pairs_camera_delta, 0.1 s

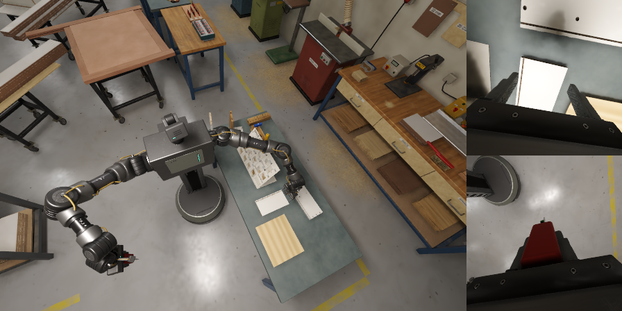R -518 501 936, -3 47 88, 26 86 -44, 42. L 420 302 1519, -3 47 88, 40 82 -42, 92. Base. Camera 1575, 4 -48 -88

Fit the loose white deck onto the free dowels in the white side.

R: position x=+0 y=+0 z=-1 grip=-10 | L: position x=-3 y=+19 z=+40 rotation rx=+0.0 ry=+0.0 rz=+0.0 grip=+6 | base forward=+0 left=+0 turn_left=+0.0
